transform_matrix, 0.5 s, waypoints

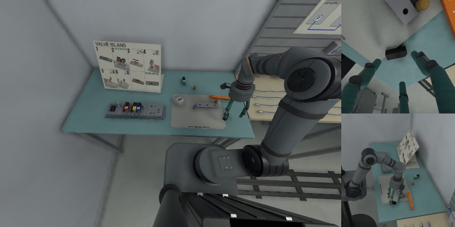R 356 -179 59, -18 -16 -97, 98 0 -18, 81. Base. Camera 6 172 646, 49 2 -87, 4 -100 0
matrix: -0.030 0.983 -0.178 0.356 0.988 0.002 -0.157 -0.179 -0.154 -0.181 -0.971 0.059; gripper: 0.081
base: 0.000 0.000 0.000

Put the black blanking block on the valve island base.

matrix: -0.028 0.986 -0.167 0.353 0.993 0.008 -0.120 -0.180 -0.117 -0.169 -0.979 0.026
